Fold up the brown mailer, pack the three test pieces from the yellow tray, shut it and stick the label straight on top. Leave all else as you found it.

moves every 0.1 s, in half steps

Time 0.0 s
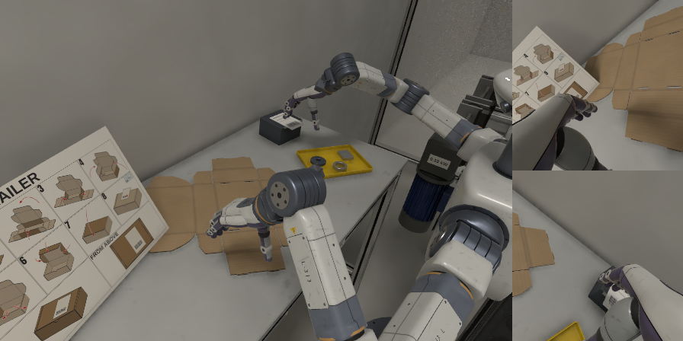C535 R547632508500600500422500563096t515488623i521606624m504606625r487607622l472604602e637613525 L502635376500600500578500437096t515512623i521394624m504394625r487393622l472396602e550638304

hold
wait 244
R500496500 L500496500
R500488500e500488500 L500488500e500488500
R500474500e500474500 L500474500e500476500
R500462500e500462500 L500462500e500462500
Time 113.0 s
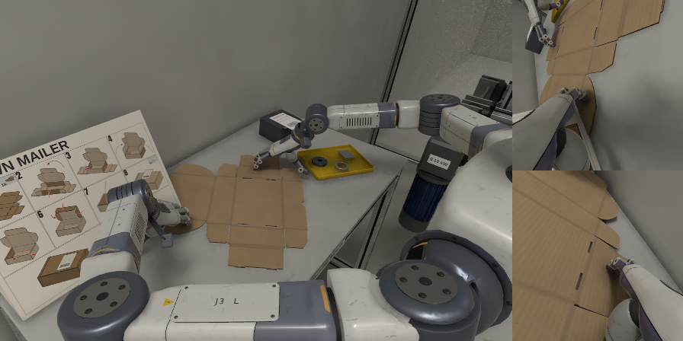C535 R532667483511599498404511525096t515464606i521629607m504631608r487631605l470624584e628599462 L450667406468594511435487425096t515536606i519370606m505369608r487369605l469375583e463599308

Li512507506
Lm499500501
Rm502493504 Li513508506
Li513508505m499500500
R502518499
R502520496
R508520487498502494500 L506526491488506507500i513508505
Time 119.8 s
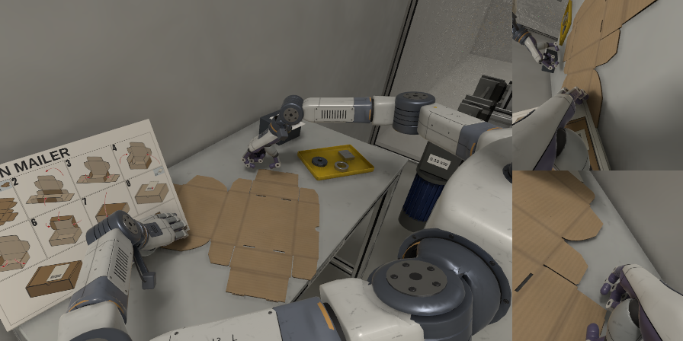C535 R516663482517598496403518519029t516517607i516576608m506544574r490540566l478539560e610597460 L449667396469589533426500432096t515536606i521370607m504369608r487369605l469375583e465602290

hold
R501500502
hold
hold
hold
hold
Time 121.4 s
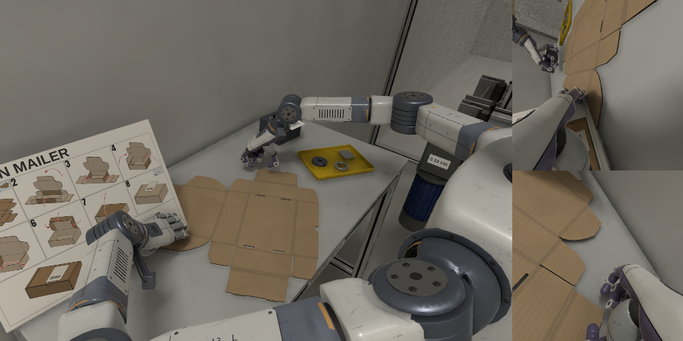C535 R516663483517598497403518519029t516517607i516576608m506544574r490540566l478539560e609597460 L449667396469589533426500432096t515536606i521370607m504369608r487369605l469375583e465602290

hold
hold
hold
hold
hold
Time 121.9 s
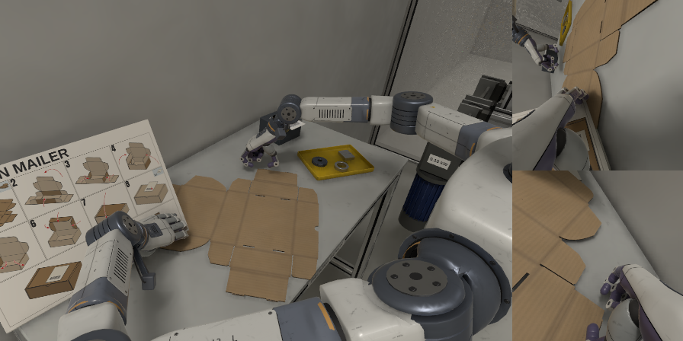C535 R516663483517598497403518519029t516517607i516576608m506544574r490540566l478539560e609597460 L449667396469589533426500432096t515536606i521370607m504369608r487369605l469375583e465602290

hold
hold
hold
hold
hold
hold
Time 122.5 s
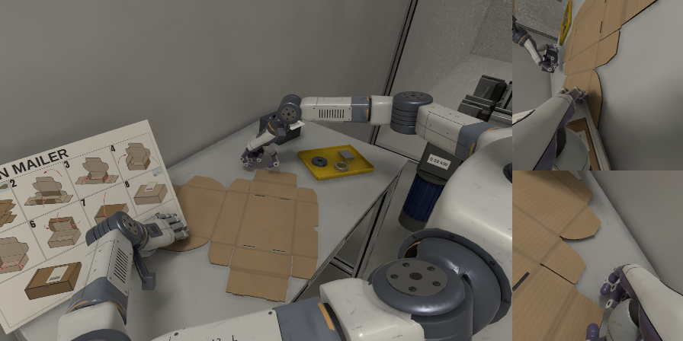C535 R516663483517598497403518519029t516517607i516576608m506544574r490540566l478539560e609597460 L449667396469589533426500432096t515536606i521370607m504369608r487369605l469375583e465602290

hold
hold
hold
hold
hold
hold
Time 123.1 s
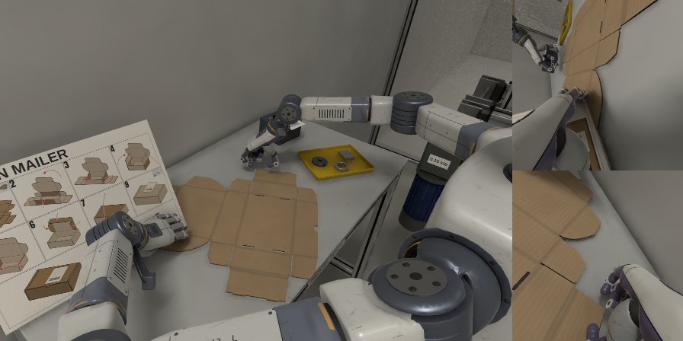C535 R516663483517598497403518519029t516517607i516576608m506544574r490540566l478539560e609597460 L449667396469589533426500432096t515536606i521370607m504369608r487369605l469375583e465602290

hold
hold
hold
hold
hold
hold
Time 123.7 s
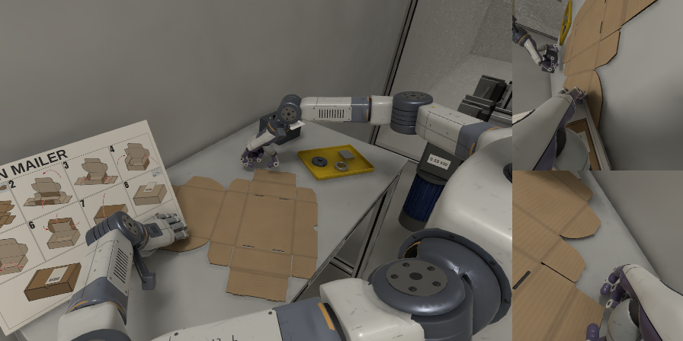C535 R516663483517598497403518519029t516517607i516576608m506544574r490540566l478539560e609597460 L449667396469589533426500432096t515536606i521370607m504369608r487369605l469375583e465602290

hold
hold
hold
hold
hold
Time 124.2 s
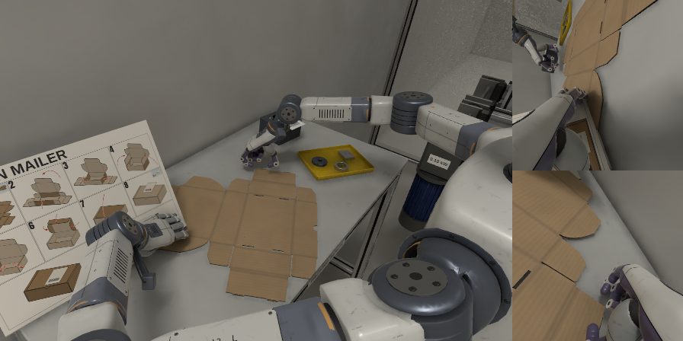C535 R516663483517598497403518519029t516517607i516576608m506544574r490540566l478539560e609597460 L449667396469589533426500432096t515536606i521370607m504369608r487369605l469375583e465602290

hold
hold
hold
hold
hold
hold
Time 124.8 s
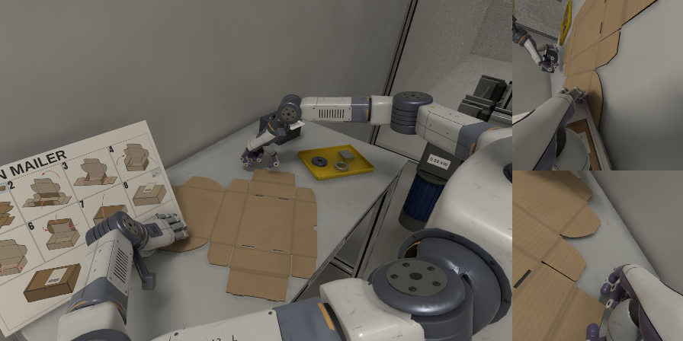C535 R516663483517598497403518519029t516517607i516576608m506544574r490540566l478539560e609597460 L449667396469589533426500432096t515536606i521370607m504369608r487369605l469375583e465602290

hold
hold
hold
hold
hold
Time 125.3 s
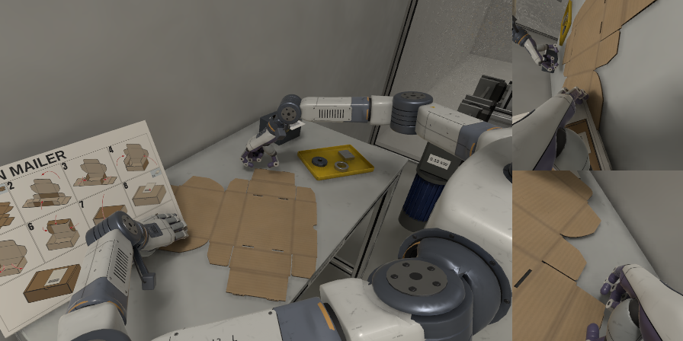C535 R516663483517598497403518519029t516517607i516576608m506544574r490540566l478539560e609597460 L449667396469589533426500432096t515536606i521370607m504369608r487369605l469375583e465602290

hold
hold
hold
hold
R488512501500496500500
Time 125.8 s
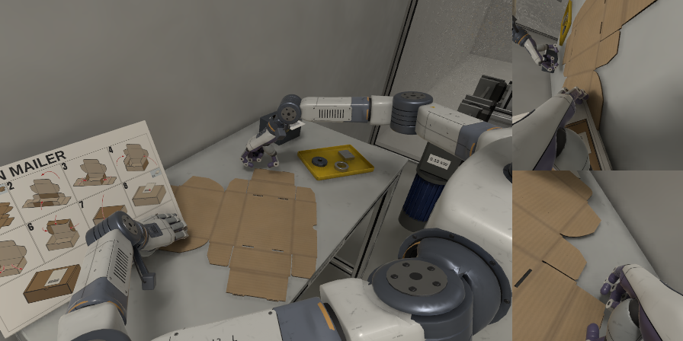C535 R516663483517598497403518519029t516517607i516576608m506544574r490540566l478539560e609597460 L449667396469589533426500432096t515536606i521370607m504369608r487369605l469375583e465602290

R478522501500494500500
R476528501500494500500
R483526500500496500500
R493524500
R500518500500498500500
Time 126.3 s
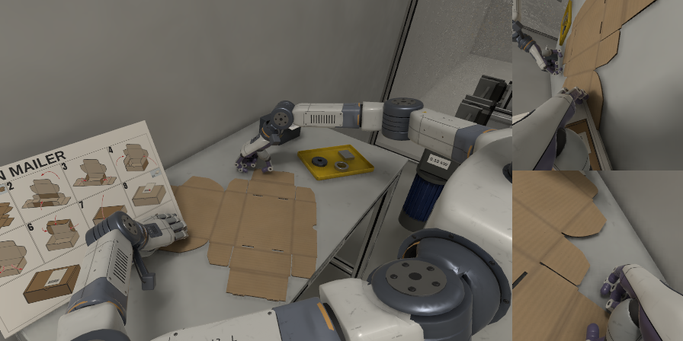C535 R512669483518598497403518515029t516517607i516576608m506544574r490540566l478539560e603601457 L449667396469589533426500432096t515536606i521370607m504369608r487369605l469375583e465602290

R506512501
R509506498
R513506498i500501500
R516504498
R516504498
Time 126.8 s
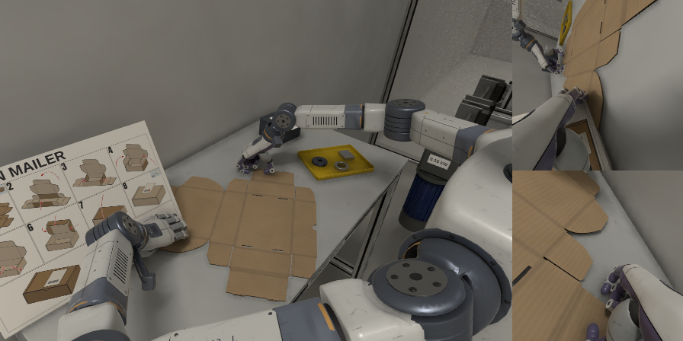C535 R513669483517599497403517515029t516517607i516577607m506544574r490540566l478539560e605602458 L449667396469589533426500432096t515536606i521370607m504369608r487369605l469375583e465602290

R516504498
R514504499i500500501
R514504499
R514504499
R516504498
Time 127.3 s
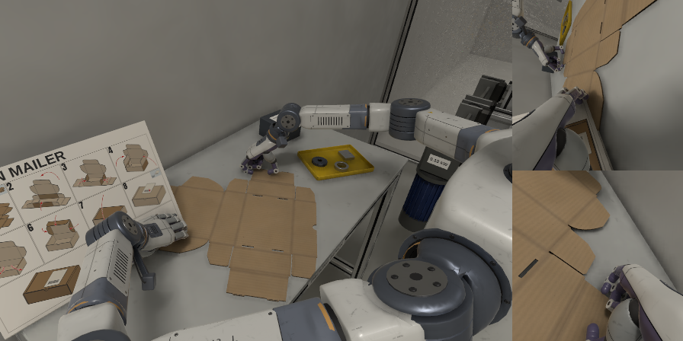C535 R516669482517599498403517515029t516517607i516577607m506544574r490540566l478539560e609601459 L449667396469589533426500432096t515536606i521370607m504369608r487369605l469375583e465602290

R516504498
R514504499i500499501
R514504499 Lr500501500
R514502499
R514502499
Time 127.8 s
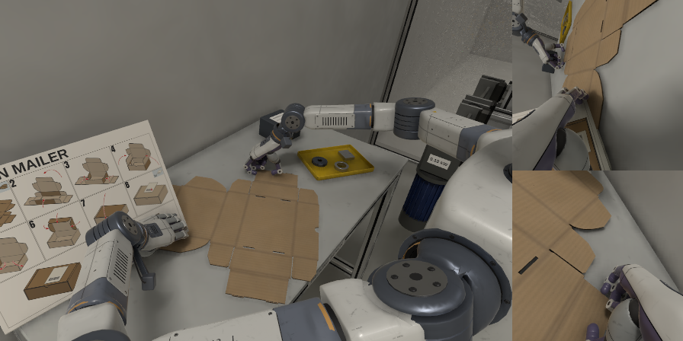C535 R519669482517599497403517515029t516517607i516577608m506544574r490540566l478539560e612601460 L449667396469589534426500433096t515536606i521370607m504369608r488369604l469375583e465602290

R514502499
hold
Lr499501501
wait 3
Ri499499500
hold
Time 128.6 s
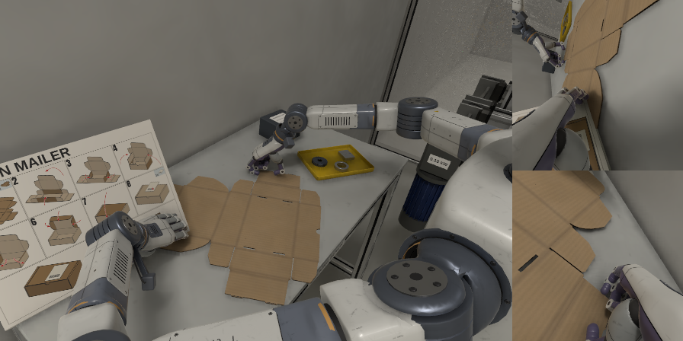C535 R521669482517598497403518515029t516517607i516577608m506544574r490540566l478539560e614601460 L449667396469589534426500433096t515536606i521370607m504369608r488369604l469375583e465602290

hold
Lr499502501
Ri500499499
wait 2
R502500499 L497500502
R505500496500502500500 L495500504
R506500498i499499501 L496500505
R506500498500502500500 L496502505r499501502
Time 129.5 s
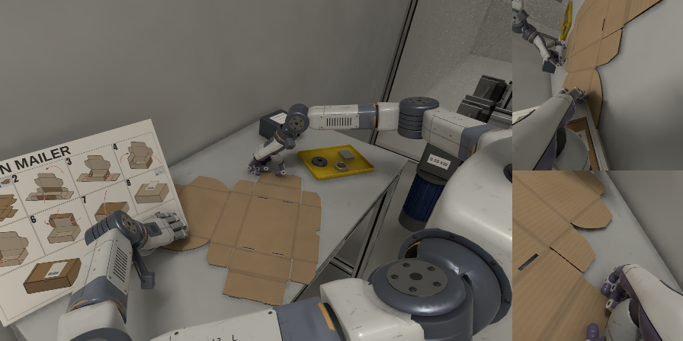C535 R522669481517598497403518516029t516517607i516577607m506544574r490540566l478539560e615601460 L449667396469589534426500433096t515536606i521370607m504369608r488369604l469375583e465602290

R505502496 L495502504
R505502494500502500500e505490504 L495502504
R505502494e507494502 L495502504
R506502495500502500500e507496502 L494502505
R506504495 L494502505r497502501
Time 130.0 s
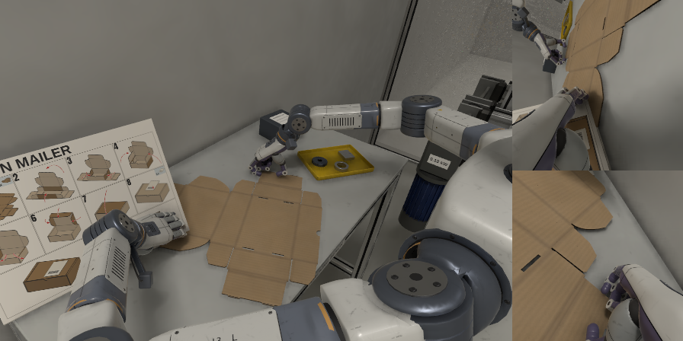C535 R523669480517599497403517517030t516517607i516579608m506544574r490540566l478539560e616600461 L448667397470589534426500433096t515536606i521370607m504369608r490368604l469375583e465602291

R506504495499502498500 L495502506r496503502
R506504495i500497499 L493502508r495504502
R508506494499502498500i500496499 L492502509
R508506494 L490502507r494504503
R507506492i500493499 L490500507
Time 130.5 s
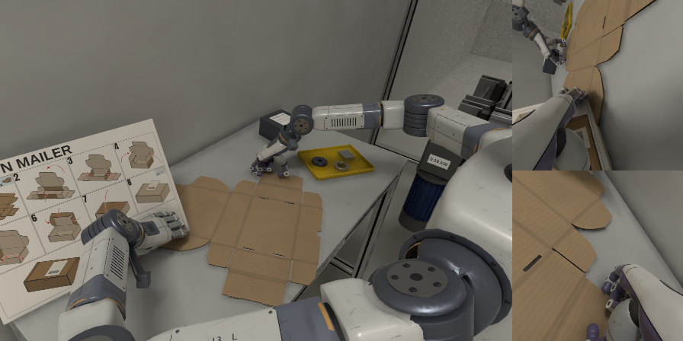C535 R524669479517599497403517519031t516517607i515581608m506544574r490540566l478539560e618599461 L448667397470589535425500434096t515536606i521370607m505369608r492367602l469375583e465603292

R507506492499502498500i501492499 L489500508r493505504
R507506492 L488502511
Ri501491499 Lr492506505
Ri501490498 Lr490506505
Ri501489498 Lm497501501r489507506
Lr488507506
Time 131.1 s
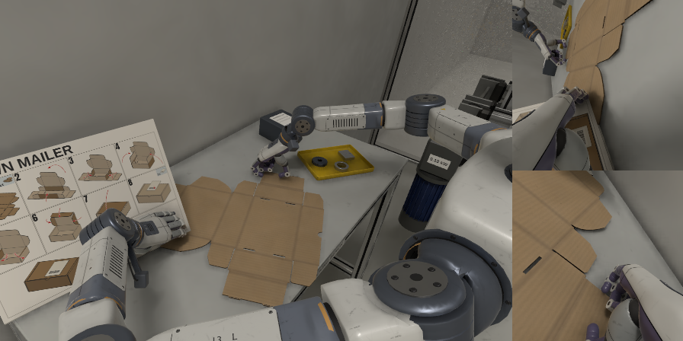C535 R525669478517599496404517520030t516517607i516580608m506544574r490540566l478539560e619599461 L447667398471589536423501436096t515536606i521370607m506369608r493367602l469375583e465603293

Ri501489498 Lm496501501r488508506
Ri501489497 Lr487508506
Ri501489497 Lm496502501r486509507
Ri502488497 Lr486509507
Lm496502501r485510507
Ri502488497 Lr485510507
Lr484511507
Ri502488496 Lr484511507
R505508496 L484502509r483511507
L483502510r483512507
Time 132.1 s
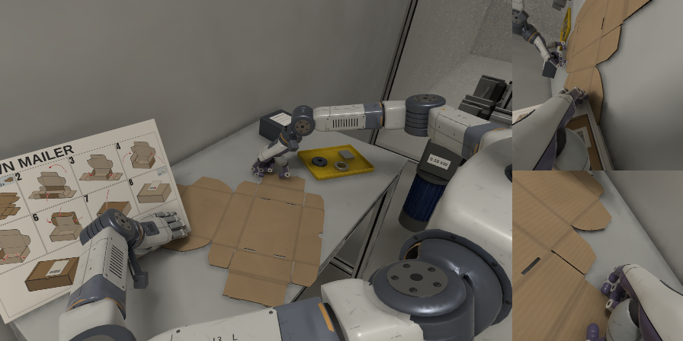C535 R525669478517599496404517520029t516517607i516578608m506544574r490540566l478539560e619599461 L448667397471589536422501437096t515536606i521370607m504369608r491368603l469375583e465603293

R506508495 L481502512
R506508495499500498500 L480502513r482513507
R506510495i502488496 L478502514
R506510495499500498500 L478502514m497502500r481514508
R509510496i502487496 L478504514
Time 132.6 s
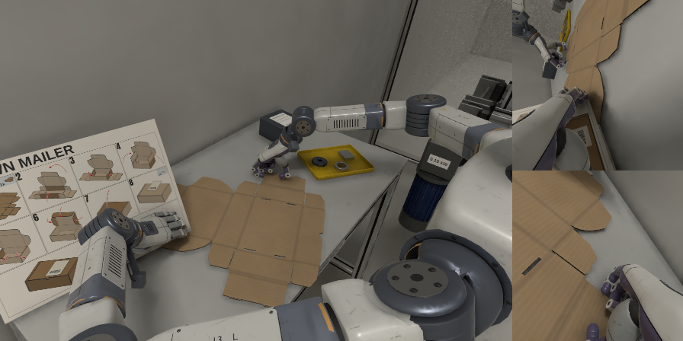C535 R525669478517599496404517521030t516517607i516578607m506544574r490540566l478539560e619599461 L447667398472589537421501438096t515536606i521370607m504369608r492367603l469375583e465604293

R509512496499500498500 L476504515r480515509
L476504515m497502501
R508514494499500498500 L476504518r479516509
Ri502486496 L476504518r479517509
R510514493 L476504518m496503502r478518510
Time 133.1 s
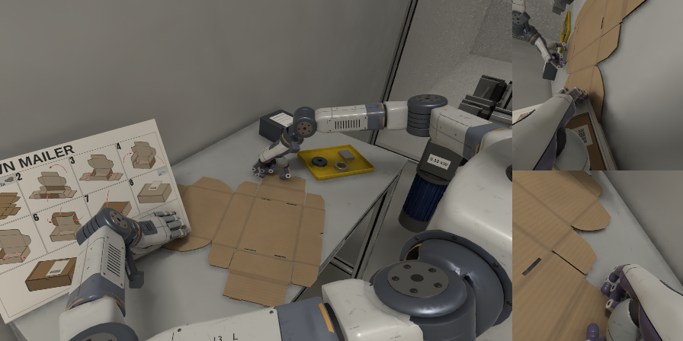C535 R525669477516599497404516522030t516517607i516579607m506544574r490540566l478539560e620599461 L447667398472588538421501439096t515536606i521370607m505369607r493367602l469375583e465604294

Ri502485496 L475504516r478518510
hold
Lr478519510
Ri502484496 Lm494503503
Lr478520511
Ri503483495
Lm493503502r479521511
Ri503482495 L475506516
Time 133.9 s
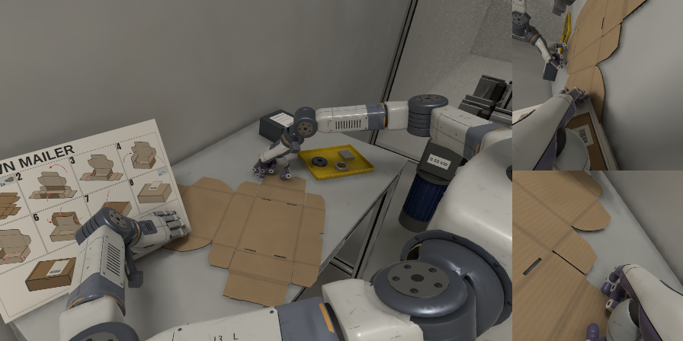C535 R526669477515599497404516522030t516517607i516579608m506544574r490540566l478539560e620599462 L447666398473588538420501440096t515537606i521370607m506370608r493367603l469375583e465604294

R508516494498500497500 L473508518
R510516493 L472508519m492503502r479521511
Ri503481494 L470508520t499499500r479522511
R510518493 Lm491503502
R510520493 L468508521
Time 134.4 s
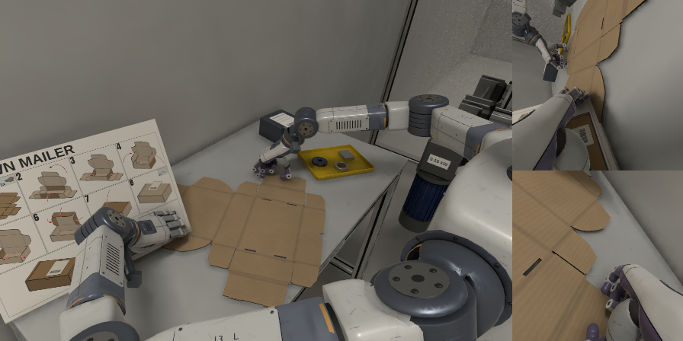C535 R526669477515599497404515523030t516517607i516579608m506544574r490540566l478539560e621599462 L447666398473588538420502440096t516537605i521370607m506370608r493368603l469375583e465605295

R511520492i503480493 L467508523m490503502r479523512
hold
R513520490498500494500i503479493 L465508524m489503502r479524512
R513522490i504478493 L464508525t497499501
R513522490i504478492 L462510523m488503502
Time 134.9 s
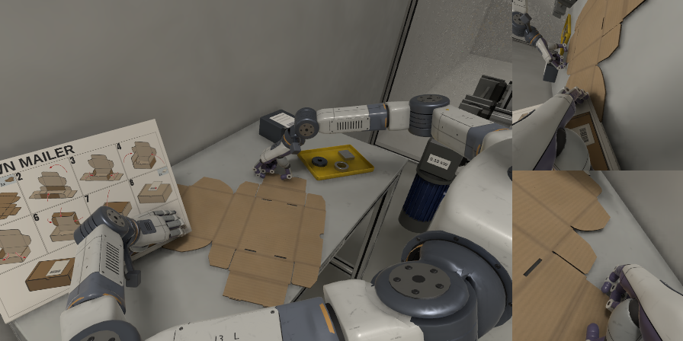C535 R526669476515599497404515524031t516517607i515580608m506544574r490540566l478539560e621599462 L447666399474588539419502441096t517537605i521370607m507369608r494368603l469375583e465605295

R513524490496498495500i504477492 L461510525t496498501m487504502r478525512
Lt495498502
Ri504476491 Lm486504503
Lt493498502m486505503r478526513
Lm485505503
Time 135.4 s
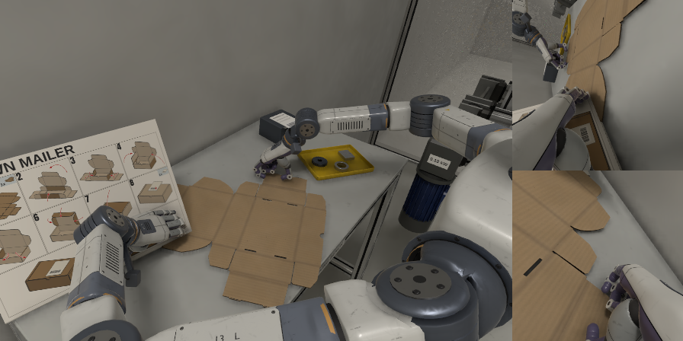C535 R526669476515599497404515524031t516517607i515580608m506544574r490540566l478539560e621599462 L447666399473588539419502441096t518537606i521370607m507368607r495368603l469375583e465605296

Lt492498501m485506503
Ri504476490 Lm484506503r478527513
Lt491498501m484507503
Lt491497501r478528513
Lt490497501m483507503
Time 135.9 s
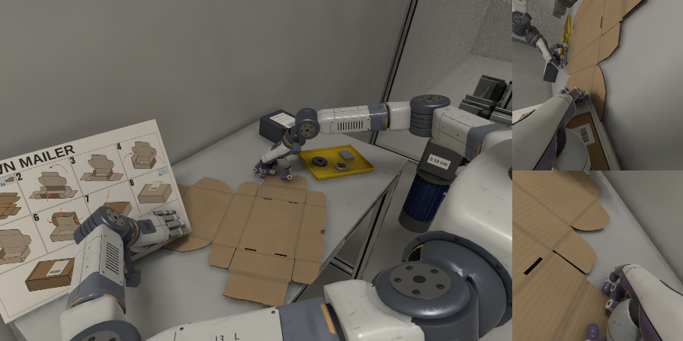C535 R527669476515599497404515524030t516517607i516580608m506544574r490540566l478539560e621599462 L447666399474588539419502441096t517537606i521370607m506368607r495368603l469375583e465605295

Lm483508504
Lt490497502r479529513
Lm483508504
Lm482509504r479529514
Lt490497502
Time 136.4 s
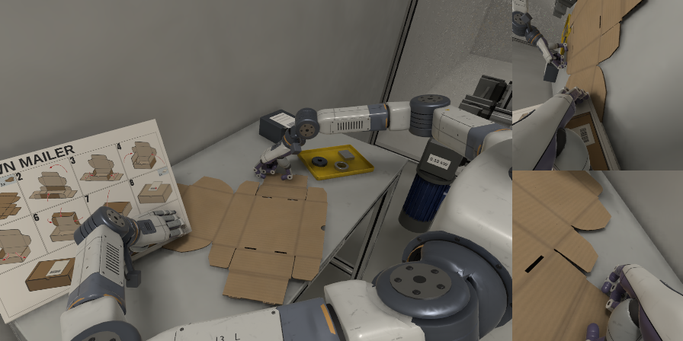C535 R527669476515599497404516524030t516517607i516580608m506544574r490540566l478539560e621599462 L447666399474588539419502441096t516537606i521370607m506368608r494368603l469375583e465605295

R510522493i505476490 Lt489497502r479530514
Rt501500500
Lt489496502m481510504
Ri504476490
R510522493 Lt488496502r480530514
Lm481511503r480531514
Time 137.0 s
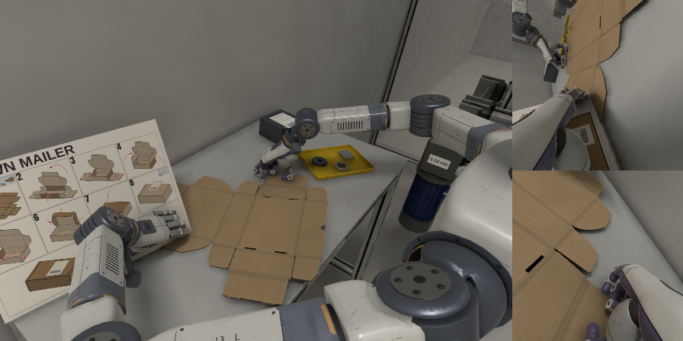C535 R527669476516599496404516524030t516517607i516580608m506544574r490540566l478539560e621599462 L447666399474588539419502441096t516537606i521370607m505368608r494368603l469375583e465605295

R511522494498498497500
hold
hold
Lm481511504
Lr480531513
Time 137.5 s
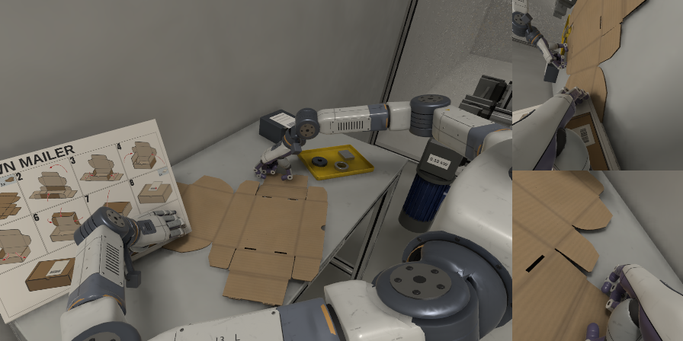C535 R527669476515599496404516524030t516517607i516580608m506544574r490540566l478539560e621599462 L447666399474588539419502441096t516537606i521370607m505369608r494368603l469375583e465605295

Lm481512504
hold
R511522494
hold
Rt500500499 Lr481531513
hold
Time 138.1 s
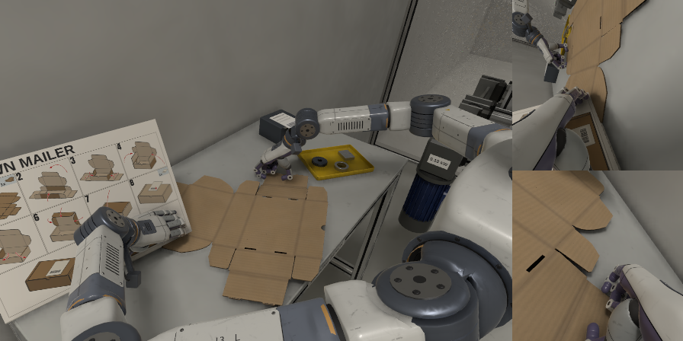C535 R527669476515599496404516524030t516517607i516580608m506544574r490540566l478539560e621599462 L447666399474588539419502441096t516537606i521370607m504369608r494369603l469375583e465605295

Lm481513504
Rt501499500
Lm482513504r480531513
Rt501498500
L458512527
hold
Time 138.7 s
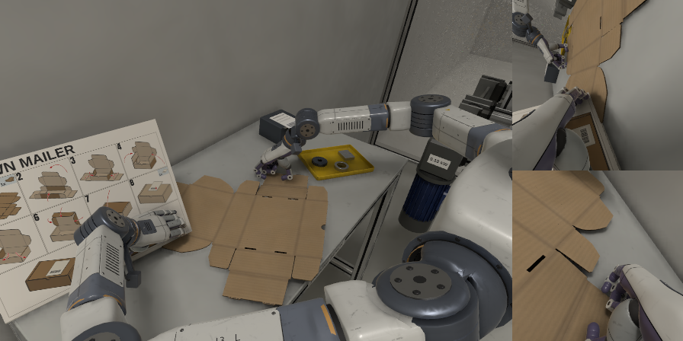C535 R527669475515599496404516524029t516518606i516580608m506544574r490540566l478539560e621599462 L447666399474588539419502441096t516537606i521370607m504369608r494369604l469375583e465605295

hold
R509522496t501498500 Lm483513505
hold
R509522496 Lr480530513
hold
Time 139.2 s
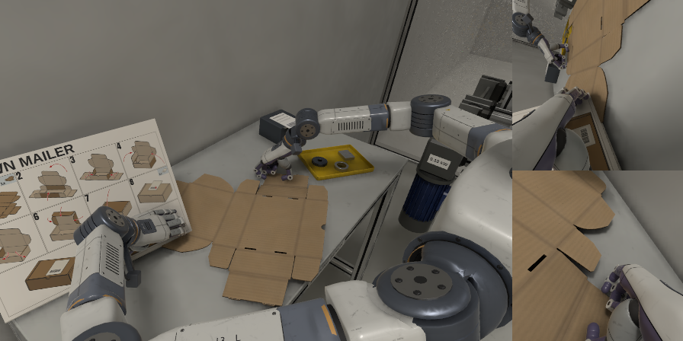C535 R527669475516599496404516524030t516517606i516580608m506544574r490540566l478539560e621599462 L447665399474588540419503441096t516537606i521370607m503370608r493369604l469375583e465605295

Rt501497500 Lr480530513
Lm485513505
Lm486512505r480530512
Rt501498500 Lt489496502r480530512
Lt490496502r481529512
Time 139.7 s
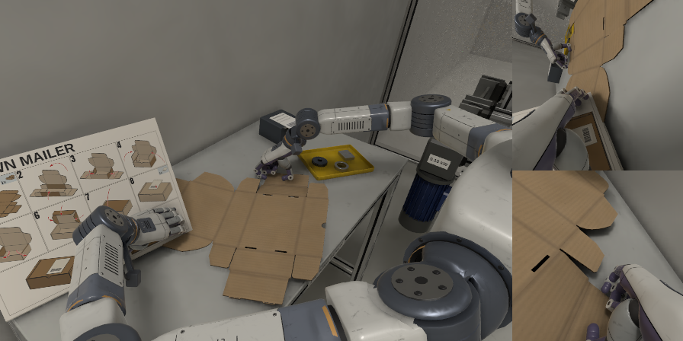C535 R527669475516599496404516524030t516517607i516579608m506544574r490540566l478539560e621599462 L447664399474587541419504441096t514536606i521370607m500370608r489371605l469375583e465605295

R510524500 Lr482528512
hold
Rt501500500i502487496
Rt501504500i501492499m500500498r500500498l501500498 Lt491497502m490511505r483527512
Rt501506499i501491498m500500497r500500497l501500497 Lt492497502m491511505
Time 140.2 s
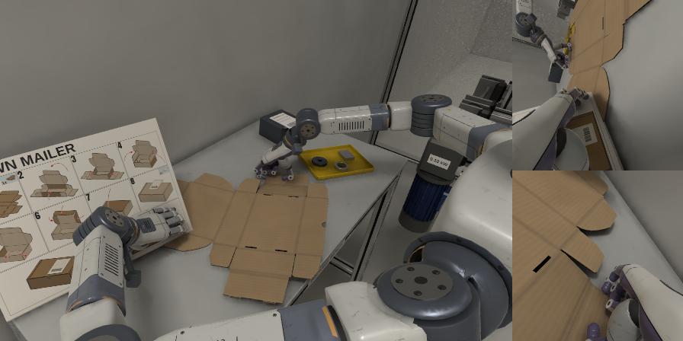C535 R528669475516599496404516524029t515518606i515582608m506544574r490540566l479539560e622599462 L447664399474587541420504441096t514536606i521370607m499370608r488371605l469375583e465605295

Ri501491499m500500497r500500497 Lm492510505r483526511
R504526502t501502500m500500497r500500497l501500497
Rt501500500i502489498m500500497r500500497 Lt493497501
Rm500500497r500500497l501500498 Lt493498501m493510504r482525511
Rm500500497r500500497l500500498 Lm494510504
